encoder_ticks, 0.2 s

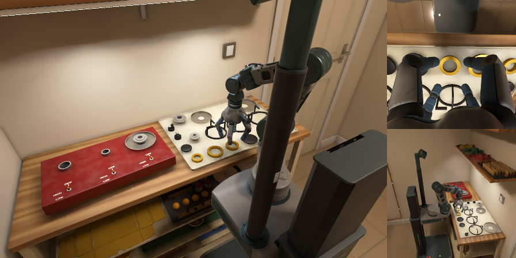R joints 43 -63 -23 146 0 56 -25, 361 -47 71, 0 0 -100, 71 71 0, 79, tips 0 -49 158, 49 0 158, 0 49 158, -49 0 158. Torso joints 554. Base. Camera -333 493 711, 74 -36 -57, -46 -89 -3
2539,1329,1791,3711,2045,2688,1766,79,0,-49,158,49,0,158,0,49,158,-49,0,158,554,0,0,2048

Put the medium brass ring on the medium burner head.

2560,1310,1804,3718,2047,2669,1762,79,0,-49,158,50,0,158,0,49,158,-50,0,158,553,0,0,2048
